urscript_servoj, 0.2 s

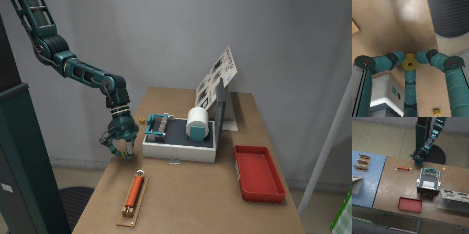R joints 100 14 67 -21 -52 -141, -12 -401 814, 6 8 -99, 64 76 10, 20, tips 0 -19 152, 16 9 151, -16 9 151. Torso joints 815. Base. Camera -606 -765 1353, 83 25 -50, 31 -95 2
servoj([1.7382, 0.2448, 1.1683, -0.3665, -0.9152, -2.4633])
rq_move(220)
set_thumb([0.000, -0.019, 0.152])
set_index([0.016, 0.009, 0.151])
set_middle([-0.016, 0.009, 0.151])
set_torso([0.815])
set_base([0.000, 0.000, 0.0000])

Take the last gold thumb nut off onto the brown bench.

servoj([1.7387, 0.2554, 1.1000, -0.3882, -0.8574, -2.4340])
rq_move(246)
set_thumb([0.000, -0.012, 0.149])
set_index([0.008, 0.002, 0.147])
set_middle([-0.008, 0.002, 0.147])
